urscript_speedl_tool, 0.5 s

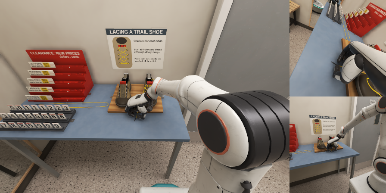R -55 581 501, 0 100 -1, -93 0 37, 3, tips 24 49 155, 25 85 157, 9 62 105, -14 57 94, -30 56 84. Base. Camera 587, 0 63 78, 100 0 0

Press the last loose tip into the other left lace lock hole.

speedl(in_tool([0.001, 0.001, 0.021, 0.00, 0.00, -0.01]), a=5)
rq_move(249)
set_thumb([0.000, 0.000, 0.000])
set_index([0.000, 0.000, 0.000])
set_middle([0.000, 0.000, 0.000])
set_ring([0.000, 0.000, 0.000])
set_little([0.000, 0.000, 0.000])
set_base([0.000, 0.000, 0.000])
